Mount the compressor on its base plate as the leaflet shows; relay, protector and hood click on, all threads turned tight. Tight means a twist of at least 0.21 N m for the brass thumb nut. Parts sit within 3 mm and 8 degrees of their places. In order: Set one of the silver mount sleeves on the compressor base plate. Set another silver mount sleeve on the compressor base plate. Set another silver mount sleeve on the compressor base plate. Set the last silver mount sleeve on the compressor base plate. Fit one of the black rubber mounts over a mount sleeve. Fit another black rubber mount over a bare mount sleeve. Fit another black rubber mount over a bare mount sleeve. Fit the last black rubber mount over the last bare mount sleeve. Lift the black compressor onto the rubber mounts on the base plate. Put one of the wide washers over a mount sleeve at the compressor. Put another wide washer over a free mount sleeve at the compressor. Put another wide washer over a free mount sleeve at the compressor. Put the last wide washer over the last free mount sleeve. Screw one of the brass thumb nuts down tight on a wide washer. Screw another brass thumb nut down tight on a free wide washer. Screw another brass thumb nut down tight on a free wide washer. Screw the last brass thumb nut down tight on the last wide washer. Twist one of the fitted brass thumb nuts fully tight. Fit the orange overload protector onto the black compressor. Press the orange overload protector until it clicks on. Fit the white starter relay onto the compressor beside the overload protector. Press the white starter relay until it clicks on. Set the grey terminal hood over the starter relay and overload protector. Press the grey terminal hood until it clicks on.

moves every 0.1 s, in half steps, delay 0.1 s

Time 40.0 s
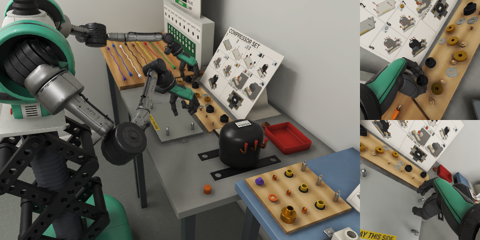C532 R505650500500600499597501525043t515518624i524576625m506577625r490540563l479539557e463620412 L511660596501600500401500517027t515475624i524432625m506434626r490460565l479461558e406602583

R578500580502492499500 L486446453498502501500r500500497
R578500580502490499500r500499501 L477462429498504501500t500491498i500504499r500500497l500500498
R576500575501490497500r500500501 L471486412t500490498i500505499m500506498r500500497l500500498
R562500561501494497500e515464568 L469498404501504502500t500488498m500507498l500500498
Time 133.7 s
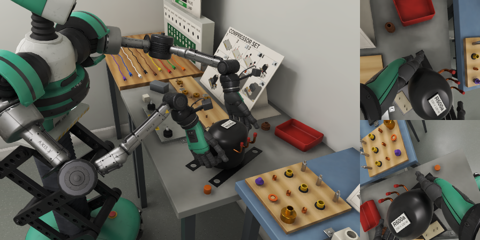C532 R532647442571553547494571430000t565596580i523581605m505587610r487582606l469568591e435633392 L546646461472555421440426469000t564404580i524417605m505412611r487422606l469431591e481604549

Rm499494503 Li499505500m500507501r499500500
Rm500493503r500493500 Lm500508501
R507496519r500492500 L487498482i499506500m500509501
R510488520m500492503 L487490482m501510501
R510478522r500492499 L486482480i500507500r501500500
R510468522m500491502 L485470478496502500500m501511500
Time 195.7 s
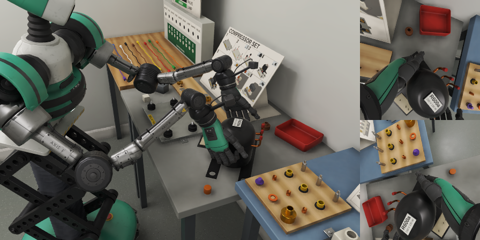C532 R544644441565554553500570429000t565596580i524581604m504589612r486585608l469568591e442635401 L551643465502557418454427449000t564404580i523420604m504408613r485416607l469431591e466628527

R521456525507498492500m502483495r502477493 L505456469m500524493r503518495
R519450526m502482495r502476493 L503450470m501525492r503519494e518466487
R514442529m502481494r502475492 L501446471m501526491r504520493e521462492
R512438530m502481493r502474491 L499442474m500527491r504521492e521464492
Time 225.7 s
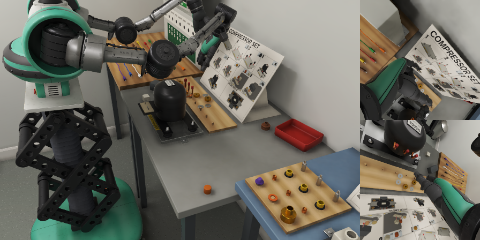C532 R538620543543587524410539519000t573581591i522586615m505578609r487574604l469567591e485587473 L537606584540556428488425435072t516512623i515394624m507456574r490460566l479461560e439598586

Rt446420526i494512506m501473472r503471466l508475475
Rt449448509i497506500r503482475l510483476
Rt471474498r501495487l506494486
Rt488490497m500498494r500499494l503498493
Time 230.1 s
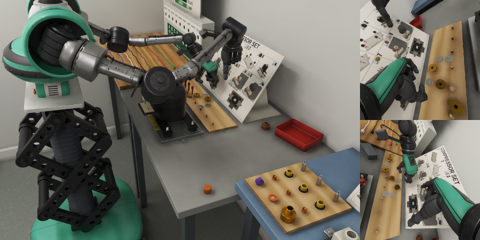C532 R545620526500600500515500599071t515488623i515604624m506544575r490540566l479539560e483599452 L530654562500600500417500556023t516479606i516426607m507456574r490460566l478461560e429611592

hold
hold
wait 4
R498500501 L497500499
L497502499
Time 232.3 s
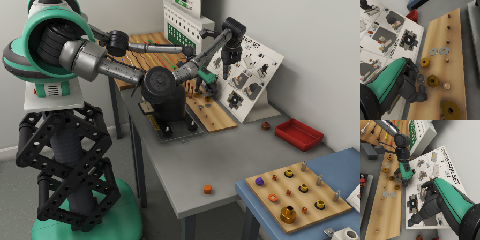C532 R545620526500600500515500599071t515488623i515604624m506544575r490540566l479539560e483599452 L529667562500600500417500556023t516479606i517427606m507456574r490460566l478461560e428614588

Li500499502
Lt501497501i500503502
L498506501t501495500i500504501
Li500504501
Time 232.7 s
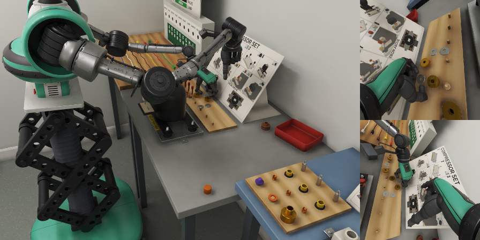C532 R545620526500600500515500599071t515488623i515604624m506544575r490540566l479539560e483599452 L530667561501600500417501556021t517478606i517428607m507456574r490460566l478461560e428614588

Li500505501
Lt500498500
Li501505500
Lt500498500i501505500
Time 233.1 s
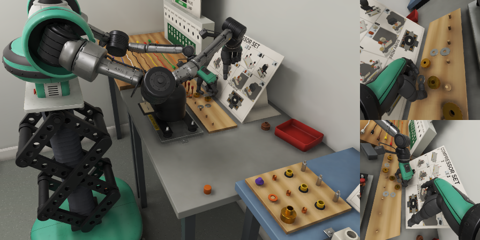C532 R545620526500600500515500599071t515488623i515604624m506544575r490540566l479539560e483599452 L530667561501600500417501556015t517474606i517431608m507456574r490460566l478461560e428614588

Lt500498500i500505500
Lt500497500
Li500504501
Lt500497500i500504500
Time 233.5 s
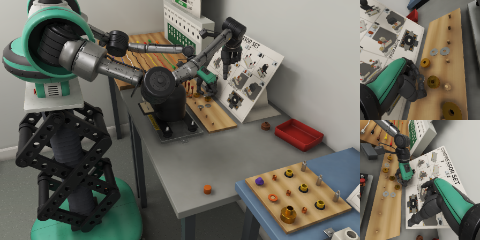C532 R545620526500600500515500599071t515488623i515604624m506544575r490540566l479539560e483599452 L530667561501600500417501556011t517471606i517434607m507456574r490460566l478461560e428614588

Lt500501500i500501500l501500499
Lt500498499i500503499m500500497r500500497l501500497
hold
Li501504499m500500497r500500497l501500497
Lm500500497r500500497l501500497
Lm500500497r500500497
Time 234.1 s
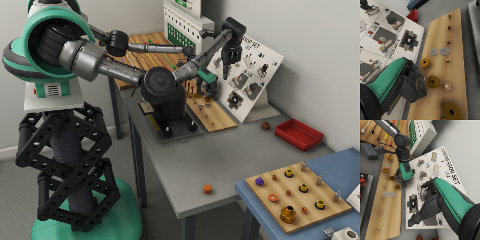C532 R545620526500600500515500599071t515488623i515604624m506544575r490540566l479539560e483599452 L530667561501600500417501556011t517471606i517434607m507456571r490460563l479461557e428614588

Lm500500497r500500497l500500498
hold
Lt500497499m500500497r500499498l500499498
hold
hold
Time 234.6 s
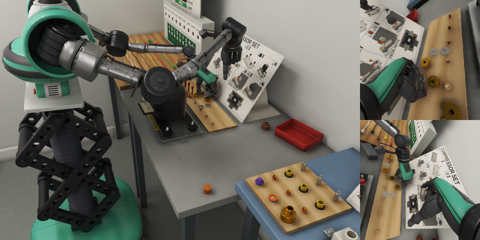C532 R545620526500600500515500599071t515488623i515604624m506544575r490540566l479539560e483599452 L530667561501600500417501556011t517471606i518434607m507456567r490460560l479461554e428614588

Lm500499498r500499499l500499499
L496500502
R499502503500498500500t500506501i500496501 L496490502
R494510505501492497500t500511501i500491501 L496470502r499499499
R489520510501484497500t500515501i500488500 L495450498500498500500e497490521
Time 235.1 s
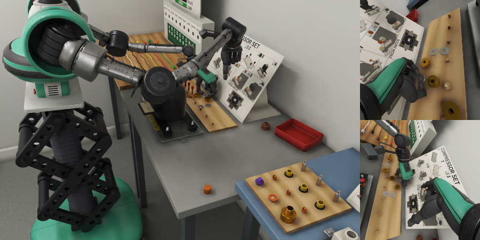C532 R545620526500600500515500599069t515489623i515602625m506544575r490540566l479539560e483599453 L529667562500600500417500556011t517471606i518434607m507455564r490459558l479459552e428614589

R484534512502476495500 L480442492500490500500
R481542516503470492500 L464448484500482500500
R481548516503466492500i500494490 L445470478500472500500
R479546517503464492500t500500497i500489483 L433488472500464500500
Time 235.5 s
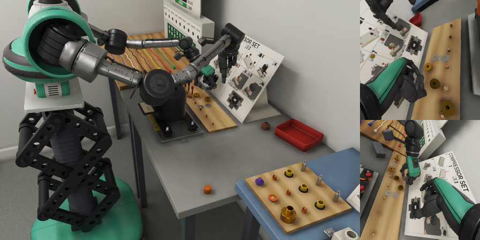C532 R542626528504600501499499600047t515505626i515590625m506544575r490540566l479539560e481602453 L526656560500600500413500550011t517471606i518435607m507455564r490458557l478459552e425614594

R479548517503464492500t500505492i500489484 L430498469500460500500
R479546517503466492500t501511484i501491491 L431498471498460501500
R482546518503466492500t501510484i501497497 L431500471498462501500
R480546518503466492500t501510489i501496499 L430502469501462502500
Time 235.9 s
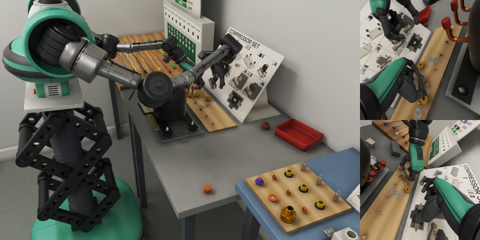C532 R538636532509599505474498596034t516511617i516576608m506544575r490540566l479539560e480605456 L512655554501600500403501525011t517471606i518435607m507455564r490458557l478459552e413621598

R479548517503466492500t499502500i500499500 L430500469501460502500
R481548516503466492500t499501500i500494499m500500498r500500498l500500498 L430498469500460500500
R481546516503466492500t500502499i500498501m501500500r501500500l500500499 L430500469500462500500
R481542516501468493500t500501498r500500501l500500501 L430500469501462502500
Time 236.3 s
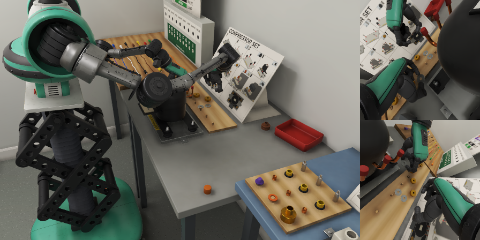C532 R534646536513599510451498587025t516518609i517572607m506544574r490540566l479539559e479607460 L497655548501600500400501497011t517471606i518435607m507455564r490458557l478459552e405628596

R486534513501474493500t501503499m500500501r500500501l500500501 L428500470499462503500e479522475
R491524509502482495500t500501499i500499499 L430500469499460503500
Rt500499500i500500499 L431502471501460502500
Rt500501500 L435502471501464502500
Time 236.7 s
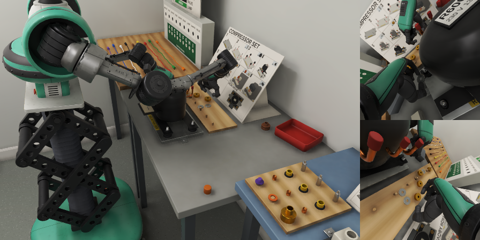C532 R531654539516598514435500576022t516521607i517571608m506544574r490540566l478539560e478608464 L482655542501600499405501470011t517471606i518435607m507455564r490458557l478459552e399633591

R500498500500500500500t501502500 L446500475501472502500
L461500483501480502500
L480502492501490502500
R500500500t500501500 L495502498501496502500
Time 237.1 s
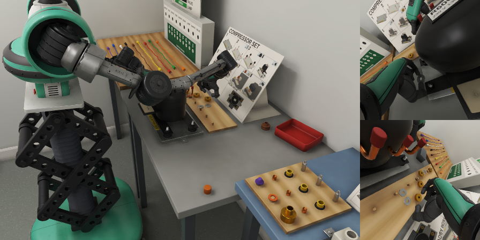C532 R531654539516598514434500575020t517522607i517571607m506544574r490540566l478539560e478608465 L471655538501600500413501450011t517471606i518435607m507455564r490458557l478459552e395637585

hold
hold
hold
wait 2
R499514498 L496500487
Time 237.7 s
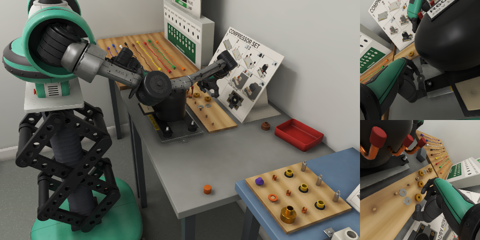C532 R531654539516598514434500575020t517523607i517571607m506544574r490540566l478539560e478608464 L470655537500600500414500449011t517471606i518435607m507455564r490458557l478459552e395637584

R500530496 L491502476
R499544494 L489506472
R498546496 L490508478
R499544498
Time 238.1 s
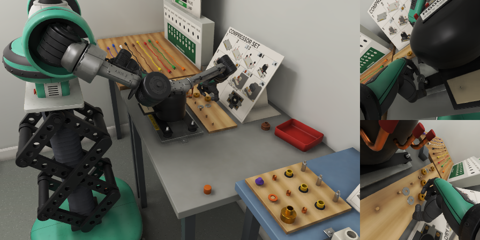C532 R531659538516598514434500575020t517523607i517571607m506544574r490540566l478539560e477609465 L469656534500600500414500449011t517471606i518435607m507455564r490458557l478459552e396638582

R500536500 L498500496
R500524500
R498514501
Ri500500501
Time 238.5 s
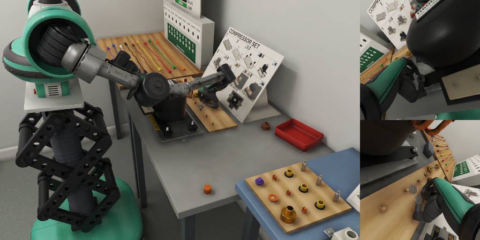C532 R531667538516598514434500575020t517523607i517571607m506544574r490540566l478539560e476610467 L468656532500600500414500449011t517471606i518435607m507455564r490458557l478459552e396638581

hold
Rt500503500i500498501
R499506498t500505500i500496501
L500500500
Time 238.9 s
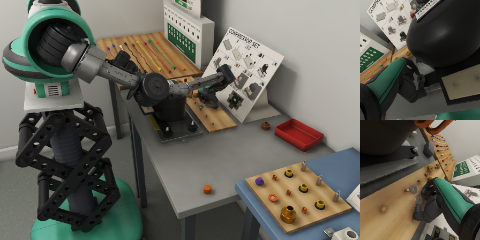C532 R531667538516598514434500575018t517524606i517570607m506544574r490540566l478539560e476610467 L468656532500600500414500449011t517471606i518435607m507455564r490458557l478459552e396638581

Ri500496501
Rt501502500i501496501
Ri501495501
Rt500502500
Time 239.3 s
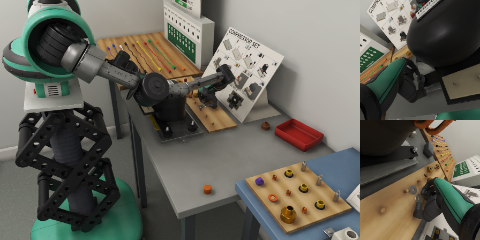C532 R531667539516598514434499575013t517528607i517568607m506544574r490540566l478539560e476610467 L468656532500600500414500449011t517471606i518435607m507455564r490458557l478459552e395638581

Rt500503500i500495500
Ri500495500
Rt500503500i500495500
Rt500499499i500498499
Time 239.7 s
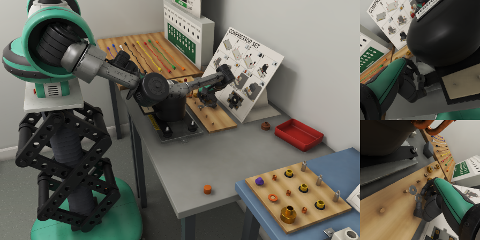C532 R531667539516598515434499575010t517530607i517566608m506544574r490540566l478539560e476610467 L468656532500600500414500449011t517471606i518435607m507455564r490458557l478459552e395638581

Rt500502498i501496498m500500497r500500497l501500498
hold
Rm500500497r500500497l501500497
Rm500500497r500500497
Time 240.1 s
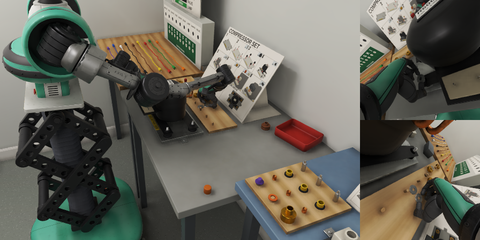C532 R531667538516598514434499575010t517530606i518566607m506544571r490540563l479539557e476610467 L468656532500600500414500449011t517471606i518435607m507455564r490458557l478459552e395638581

Rm500500497r500500497l500500498
Rm500500497r500500497l500500498
hold
Rm500500497r500501498l500501498
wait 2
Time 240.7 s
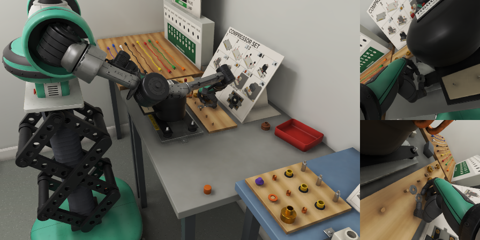C532 R531667538516598514434500575010t517530606i518566607m506544567r490540560l479540554e476610467 L468656532500600500414500449011t517471606i518435607m507455564r490458557l478459552e396638581

R502500495m500501498r500501498l500501499
R502492495
R501472497
R499452498e508490480
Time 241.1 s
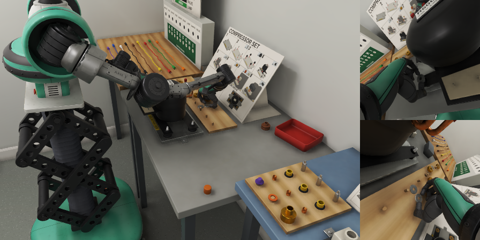C532 R531666538516598514434500575011t517529606i518566607m506545564r490542558l478541553e476610466 L468656532500600500414500449011t517471606i518435607m507455564r490458557l478459552e396638581

R498442487500510500500
R498448472500520500500
R494468461500530500500
R494484456500536500500
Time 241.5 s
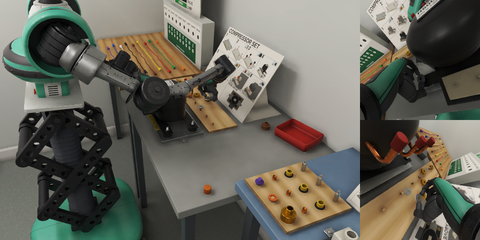C532 R531656534517598512442500581011t517529606i518566607m506545564r490542557l478541553e477610459 L468656532500600500414500449011t517471606i518435607m507455564r490458557l478459552e396638581

R494496454500538500500
R495498452500540500500
R494500450500540500500
R494500450501540502500
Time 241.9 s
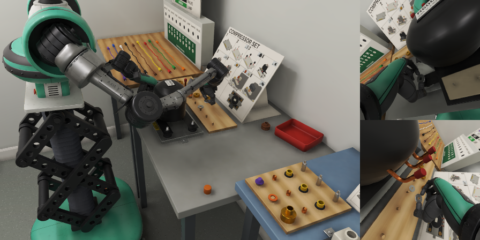C532 R530655524520598507467500594011t517529606i518565607m506545564r490542557l478541553e472615444 L468656532500600500414500449011t517471606i518435607m507455564r490458557l478459552e396638581

R492500451501538502500
R492500451500540500500
R488500452500540500500
R486500453500540500500
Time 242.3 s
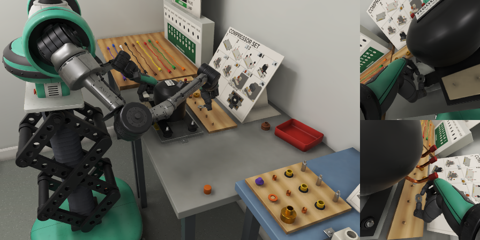C532 R528655514521598501495500600011t517529606i518565607m506545564r490542557l478541553e465617431 L468656532500600500414500449011t517471606i518435607m507455564r490458557l478459552e395638581

R485498454500540500500
R483500455500538500500
R481500456498538501500
R479500457498540501500
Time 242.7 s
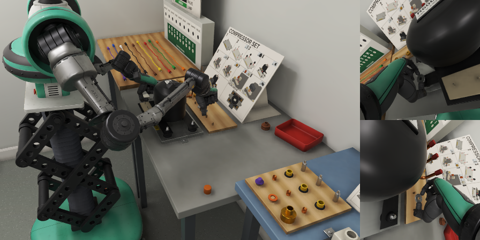C532 R525655504521598496523500597011t517529606i518565607m506545564r490542557l478541553e458617420 L468656532500600500414500449011t517471606i518435607m507455564r490458557l478459552e395638581

R473498457500540500500
R472500460500538500500t501503499i500496500r499501500l500500499
R477500467500532500500
R482500476500524500500
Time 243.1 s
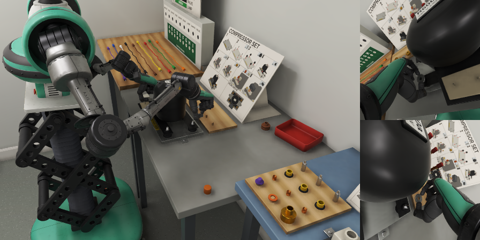C532 R519655495518598490548500587011t517529606i517565608m506545564r490542557l478541552e451615412 L468656532500600500414500449011t517471606i518435607m507455564r490458557l478459552e396638581

R489498487500514500500t501504498i501496498
hold
R500500500498500501500
hold
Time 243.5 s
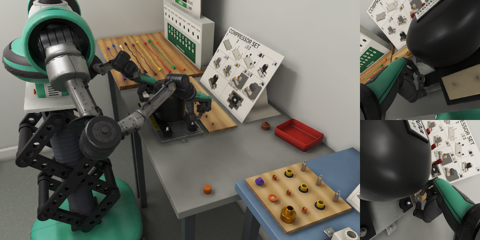C532 R518655492518598489556499583011t518529606i518565608m506545564r490542557l478541552e447615409 L468656532500600500414500449011t517471606i518435607m507455564r490458557l478459552e396638581

hold
Rt500503499i500497499m500499501l501500501
Rm500499502r500500501l501500502
Rm500499503r500499502
Rl500499502
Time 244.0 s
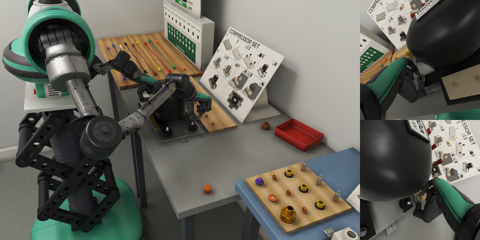C532 R518655492517598488556500583010t518529606i517565608m506544565r490542558l478541553e448615409 L468656532500600500414500449011t517471606i518435607m507455564r490458557l478459552e396638581

hold
R497500499
R487502495 L499504503
R476502492 L500508504
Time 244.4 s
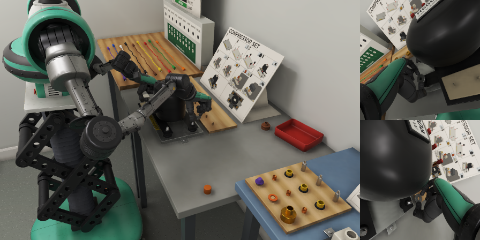C532 R517655492517598488556500583010t518529606i517565608m506544567r490541560l478540554e448615409 L468656532500600500414500449011t517471606i518435607m507455564r490458557l478459552e396638581

R473504491 L501508506
R478506491 L503508505
R487506495 L501508502
R495502498 L500506500
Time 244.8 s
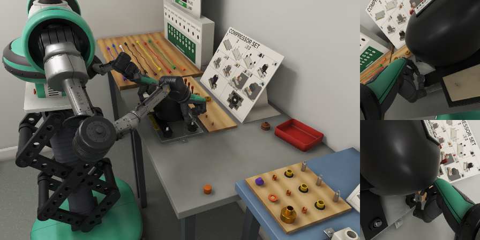C532 R512656490518598488556500583010t518529606i517565608m506544567r490541560l478540554e445613406 L469658533500600500414500449011t517471606i518435607m507455564r490458557l478459552e395638582

L500504500
Le504496505
hold
Lt501496499i500504499
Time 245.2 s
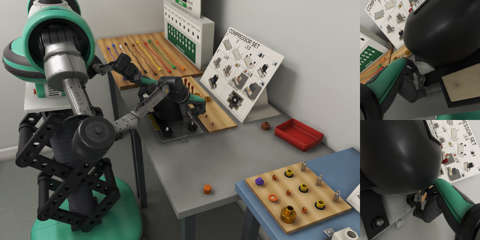C532 R512656490517598488556500583010t518529606i517565608m506544567r490541560l478540554e444613405 L469659533500600500414500449011t517471606i518435607m507455564r490458557l478459552e395638582

hold
hold
R504502498 L499502498
R506506499 L499506498t501497499
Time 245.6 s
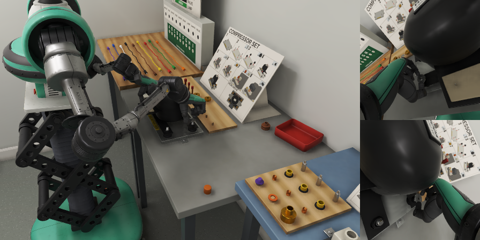C532 R512656490517598488556500583010t518529606i517565608m506544567r490541560l478540554e444613406 L469659533500600500414500449011t518471607i517435608m507455564r490458557l478459552e395638582

R509510500 L499506498t500499500i500501500
R507510501 L499504498t500501500i500499500
R503508501 Lt500502500i500498500
R499506498 L500502500t500503500i500497500
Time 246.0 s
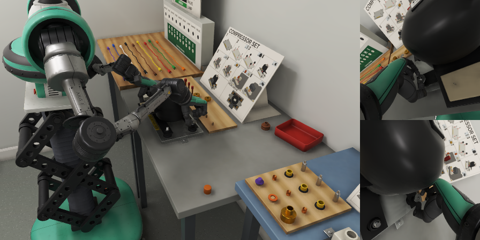C532 R514658490517598488556500583010t518529606i517565608m506544567r490541560l478540554e444614406 L468660533500600500414500449012t518472607i517435608m507455564r490458557l478459552e394638582

Li500497500m500500501
R500500500m500500501r500500501 L500496500t499504500i499496500m500501505r500500502l500501502
Rt499502500 L500478500m500501507r501503504l501503503
L500460500m500501507r500501506l500501505
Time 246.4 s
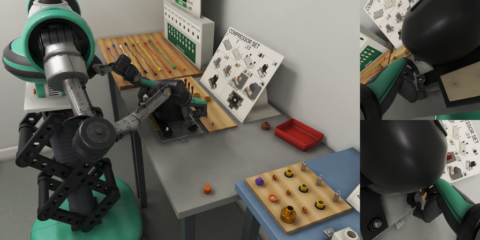C532 R514659490517598488556500583010t518529606i517565608m506544568r490541560l478540555e444614406 L468660533500600500414500449018t517476607i517431608m507456567r490458559l478460553e394638582

L500452500m500500505
L500454500r500499503l500500503
L500470500r500500502
Lm500500501r500500502l501500502
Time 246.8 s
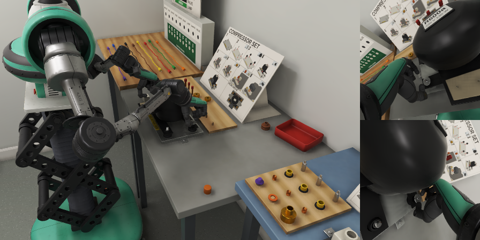C532 R514659490517598488556500583010t517529607i517565608m506544568r490541560l478540555e444614406 L469651533500600500414500449019t517477607i517429608m507456573r490459564l478461558e397637581

hold
Lr500500501
hold
R497502499
R497506499
R497506499t500501500i500499500
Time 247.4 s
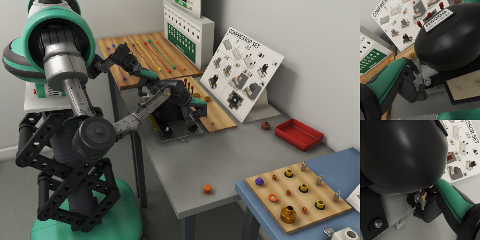C532 R513659490517598488556500583010t517529607i517565608m506544568r490541560l478540555e444614406 L469650533500600500414500449019t517477607i517429608m507456574r490459566l479461559e398637580

R498506501t500499500i500501500
Rt500498500
Rt500497500i500502500
Rt500497500i500503500
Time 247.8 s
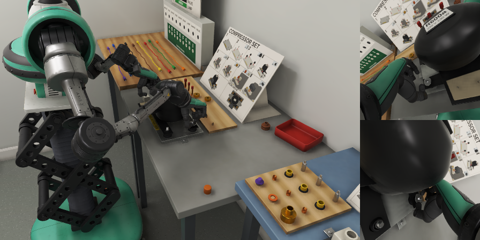C532 R513660490517598488556500583012t517528607i517565608m506544568r490541560l478540555e444614406 L469650533500600500414500449019t517477607i517429608m507456574r490459566l479461559e398637580

R500496500t499495500i499505500m500500502r500500502l500500501
R500480500m500500504r500499503l501499502
R500462500t500498500m500500504l501499503
R500452500m500500504r500499503
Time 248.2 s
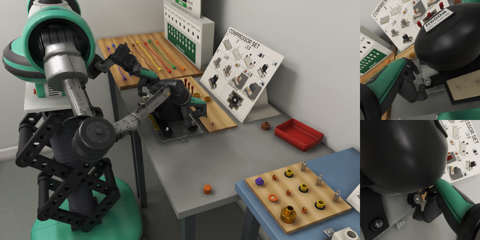C532 R513657490517598488556500583019t516523607i517570608m506544571r490541563l478539556e444614406 L469650533500600500414500449019t517477607i517429608m507456574r490459566l479461559e398637580

R500454500r500500502l500500502
R500472500r500500502l500500502
hold
hold
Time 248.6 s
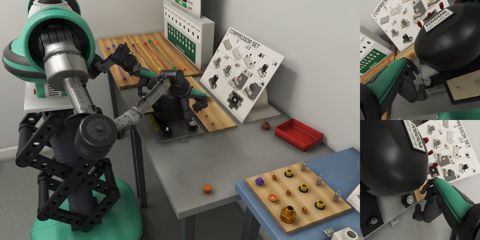C532 R513650490518598488556500583019t517523607i517571608m506544574r490540565l478539559e446611405 L468650533500600500414500449019t517477607i517429608m507456574r490459566l479461559e398637580

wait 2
R500494500e503488496 L500494500
R500480500e505474496 L500480500e482494477
R500462500e501458497 L500462500e467484458
R497450499e499450498 L497450499e461472452
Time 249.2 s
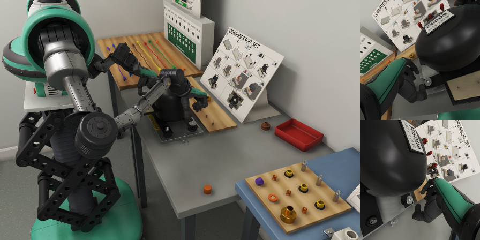C532 R513648490517598488556500583019t517523607i517571608m506544574r490540566l478539559e447609405 L469648533500600500414500449019t517477607i517429608m507456574r490459566l479461560e397637579

R497442499e499446498 L497442499e467464454
R498446501e500450500 L500448500e470464457
R501456502e498454501 L500456500e472462465
R501460502e498454501 L500460500e472462465
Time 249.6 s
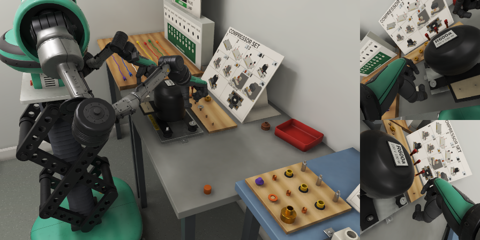C532 R513637490518598488556500583019t517523607i517571608m506544574r490540566l478539559e447598405 L468637533500600500414500449019t517477607i517429608m507456574r490459566l479461560e391630569

R500464500e496456500 L500462500e469462464
R499476498e496462500 L500476500e467466463
Re496480500 Le472482469
R500502500
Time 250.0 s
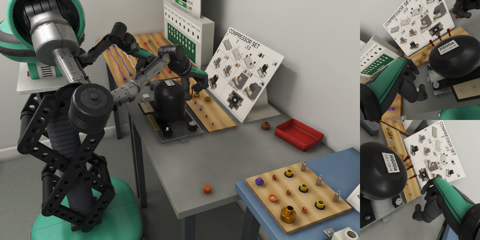C532 R513630490517598488556500583019t517523607i517571608m506544574r490540566l478539559e446589405 L468630533500600500414500449019t517477607i517429608m507456574r490459566l479461560e385622561

hold
hold
hold
hold
